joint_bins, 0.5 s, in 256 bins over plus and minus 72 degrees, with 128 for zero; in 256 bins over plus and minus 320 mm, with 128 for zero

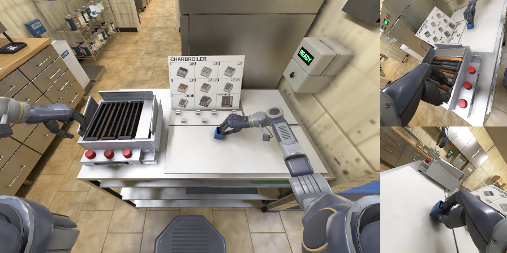R joints 43 45 -53 54 97 -83 -91, 534 -171 48, 7 43 -90, 14 89 44, 0, tips 15 39 124, 23 53 125, 7 52 126, -10 40 62, -21 40 56. L joints 83 60 -50 96 85 -100 -38, 405 401 236, 0 -1 -100, -76 65 0, 25, tips 15 -27 125, 24 -66 126, 7 -67 125, -10 -40 66, -21 -39 60. Torso joints 673. Base. Head 0 52. Camera 109 1 647, 61 0 -79, 0 -100 0

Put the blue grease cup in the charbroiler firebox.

130 125 127 135 126 130 134 0 128 128 128 128 128 128 128 128 128 128 128 127 128 128 127 128 128 128 128 128 128 128 67 128 128 128 128 128 128 128 128 128 128 128 128 128 128 128 128 128 128 128 128 128
